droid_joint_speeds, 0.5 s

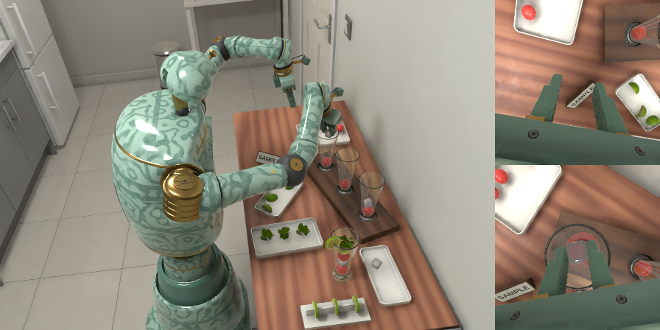R joints 87 -16 -62 60 86 -105 -125, 555 178 190, 29 30 -91, 71 -71 0, 24. L joints 115 69 -88 119 134 -117 -91, 448 318 242, 18 -1 -98, -1 -100 0, 38. Torso joints 285. Base. Camera 228 -1043 1083, 2 77 -64, 99 -9 -8

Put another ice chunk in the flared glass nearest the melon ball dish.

[-0.08, 0.02, -0.04, 0.01, -0.08, 0.09, -0.04, 0.80, 0.00, 0.00, 0.00, 0.00, 0.00, 0.00, 0.00, 0.65, 0.000, 0.000, 0.000, 0.000]
